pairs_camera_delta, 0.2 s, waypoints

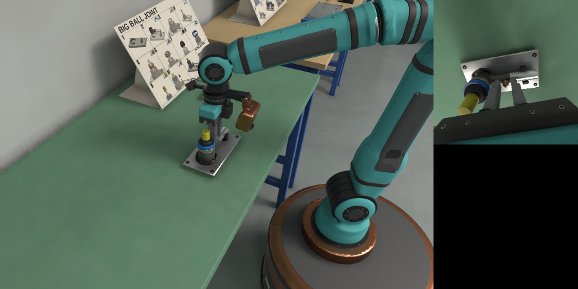R -4 -29 988, -1 76 65, 40 -59 70, 22. Camera 1506, 1 -76 -65

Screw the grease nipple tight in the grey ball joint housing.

position x=+0 y=+0 z=+0 rotation rx=+0.4 ry=-4.1 rz=-3.6
